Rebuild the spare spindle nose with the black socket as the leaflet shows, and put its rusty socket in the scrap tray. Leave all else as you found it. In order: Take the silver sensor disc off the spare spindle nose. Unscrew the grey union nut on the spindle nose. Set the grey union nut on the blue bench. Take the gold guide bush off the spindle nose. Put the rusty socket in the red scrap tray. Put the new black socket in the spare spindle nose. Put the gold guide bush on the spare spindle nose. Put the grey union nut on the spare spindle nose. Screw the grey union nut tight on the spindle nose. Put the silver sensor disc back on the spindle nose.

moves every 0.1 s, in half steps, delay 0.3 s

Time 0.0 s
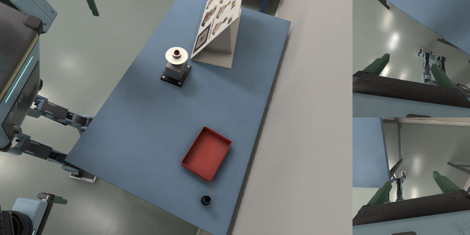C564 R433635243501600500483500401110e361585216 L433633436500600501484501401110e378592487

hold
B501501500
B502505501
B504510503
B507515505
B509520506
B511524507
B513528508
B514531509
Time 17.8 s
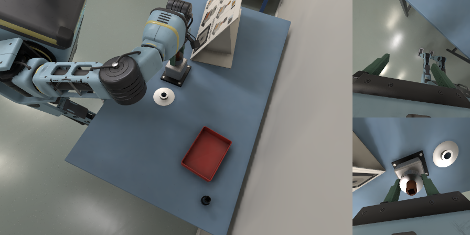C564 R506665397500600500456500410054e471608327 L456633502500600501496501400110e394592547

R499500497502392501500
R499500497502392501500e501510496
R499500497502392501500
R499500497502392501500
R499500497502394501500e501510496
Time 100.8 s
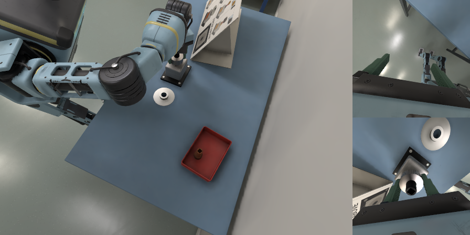C564 R506665397500600500405500468053e471608327 L456633502500600501496501400110e394592547

R500500500
R500500500500490500500
R500500500500454500500e500500500
R500500500500414500500
R500500500500394500500
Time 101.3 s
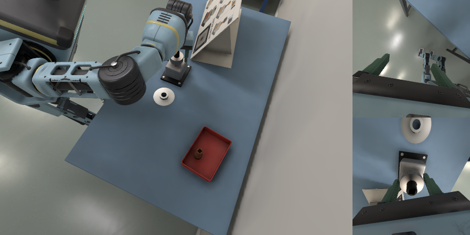C564 R506665396500600500400500506062e471607327 L456633502500600501496501400110e394592547

R500500500500390500500e503514499
R500500500503388499500
R500500500503386499500e503510499
R500500500500386500500
R500500500500388500500
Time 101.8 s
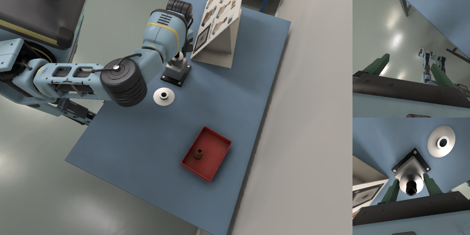C564 R506665396500600500428500430062e471609327 L456633502500600501496501400110e394592547

R499500502500388500500e502510501
R500500500500388500500
R500500500500386500500e502506501
R500502500500386500500
R500500500503388499500
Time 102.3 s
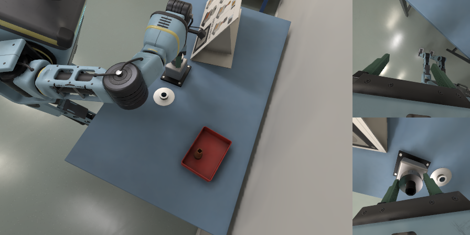C564 R506665396500600500525500403062e472613327 L456633502500600501496501400110e394592547

R500500500502388501500e502508501
R500500500500388500500
R500500500501388498500
R500500500501386498500e501508498
R500500500500386500500
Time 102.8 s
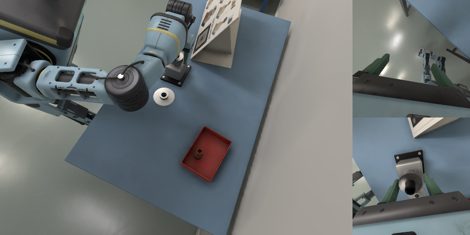C564 R506665396500600500596500473062e472615326 L456633502500600501496501400110e394592547

R500500500500388500500e501504503
R500500500500388500500
R500500500500388500500e499502497
R500502500502388501500
R500500500503388499500
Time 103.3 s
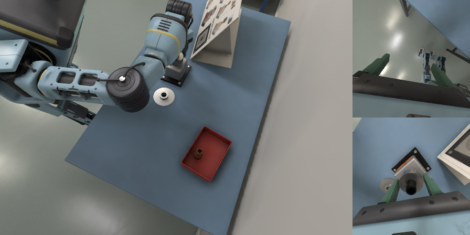C564 R506665396500600500572500570062e472618327 L456633502500600501496501400110e394592547

R500500500501386498500e500502500
R500500500500386500500
R500500500500396500500
R500502500500434500500
hold
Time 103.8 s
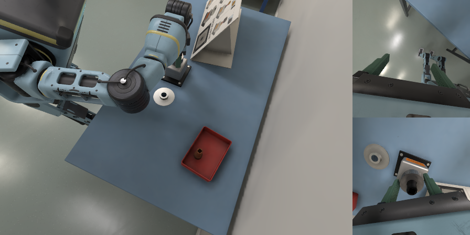C564 R506665396500600500476500597062e472619327 L456633502500600501496501400110e394592547

R500500500500496500500
hold
hold
R500500500500502500484
R500500500500504500500
R501500498500504500500
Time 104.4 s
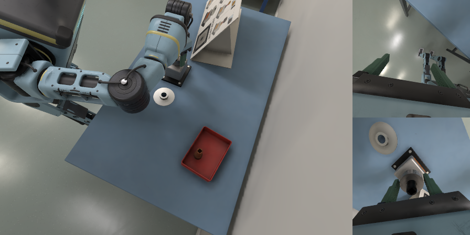C564 R506665397500600500440500580062e473620327 L456633502500600501496501400110e394592547

R501500498500510500500
R501500498500546500500e499490497
R501500498500584500500
R501500498500606500490
R501500498500612500500
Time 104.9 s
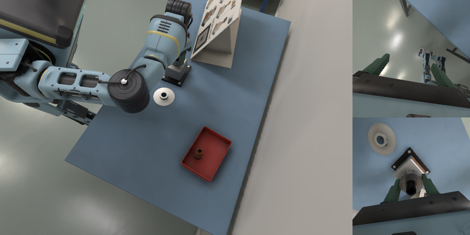C564 R506665397500600500443500582054e473620327 L456633502500600501496501400110e394592547

R501500498500614500500e499490497
R501500498499614502500
R501500498499614502500
R501500498497614501500e499492502
R501500498497614501500
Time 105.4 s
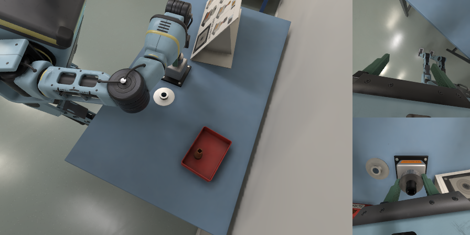C564 R506666397500600500530500595054e472618327 L456633502500600501496501400110e394592547

R501500498497614501500
R501500498497614501500e499490502
R501500498499614502500
R501500498499614502500e498488499
R501500498499614504500
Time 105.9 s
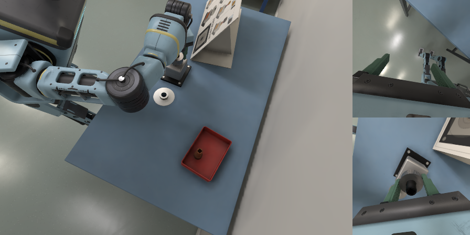C564 R506666397501600501598499522054e472617326 L456633502500600501496501400110e394592547

R501500498499614504500
R501500498499614502500e499490502
R501500498499614502500
R501500498499614502500e497488501
R501500498499614502500
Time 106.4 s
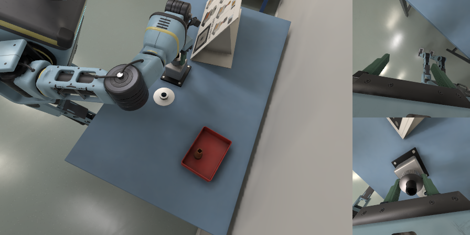C564 R506666397501600500568499426054e472615327 L456633502500600501496501400110e394593547

R503500499500614500500e497486501
R503500499500614500500
R501500498500610500500
R500500500500468500500e500500500
R500500500
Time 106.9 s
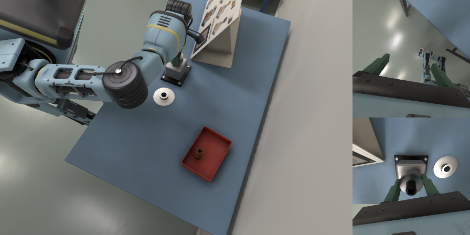C564 R506666397500600500471500404053e471612327 L456633502500600501496501400110e394592547

hold
hold
hold
R497500501500508500500
R497500501500522500500
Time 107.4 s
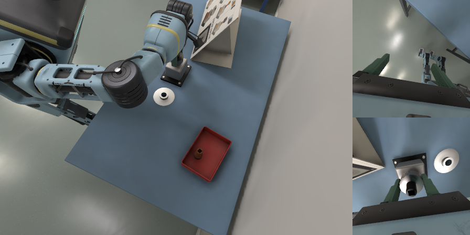C564 R506666397500600500463500407054e471611327 L456633502500600501496501400110e394592547

R497500501500526500500
R500500500500518500510
R500500500500512500509
hold
hold
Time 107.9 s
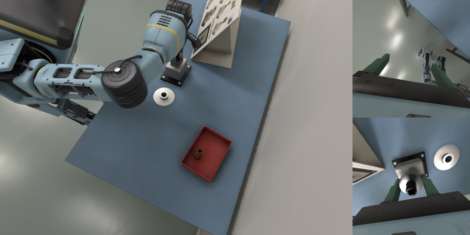C564 R506666397500600500454500411053e471611327 L456633502500600501496501400110e394592547

R500500500500502500506
hold
R500498500
R500486500
R502468501
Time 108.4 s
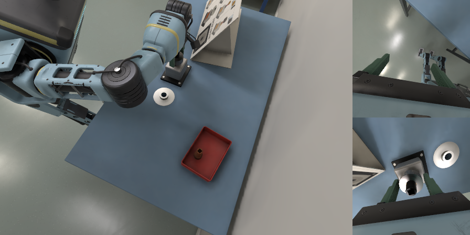C564 R506666397500600500449500414068e471611327 L456633502500600501496501400110e394592547

R500440500
R497418495500502500486
R492422478500510500500e484458484
R485442457500520500500e479466461
R473480430500534500500e474484432
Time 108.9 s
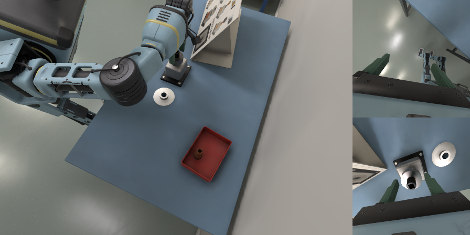C564 R506659397500600500449500414068e471608327 L456633502500600501496501400110e394592547

R465512410499544502500e468500411
R462534405499546502500
R466546413500544500500
R472558432499534502500
R482564452499524502500
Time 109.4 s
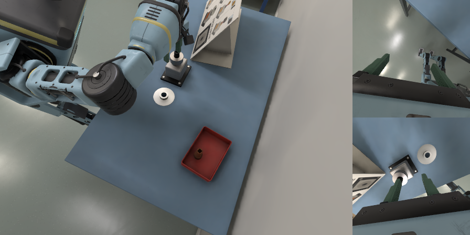C564 R500648383500600500430500428054e464601314 L456633502500600501496501400110e394593547

R489570471499514502500
R494574485500508500500e497530484
R497576495e502526494
R499574497
R500558500 L500500500
